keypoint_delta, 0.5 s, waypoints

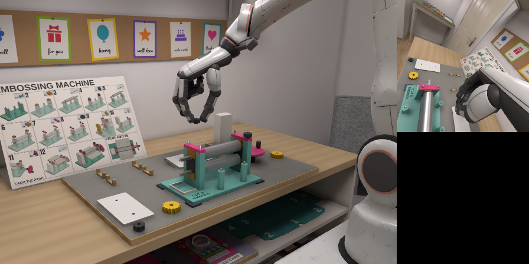R -1 222 971, -4 100 1, -100 -4 -6, 15, tips 21 47 176, 34 83 178, 9 83 177, -15 61 80, -31 59 72. Base. Camera 415, 0 27 96, 100 -2 0

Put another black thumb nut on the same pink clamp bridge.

R571502517486499503522500484t501509498i499496499m500497499r500500500l501499501
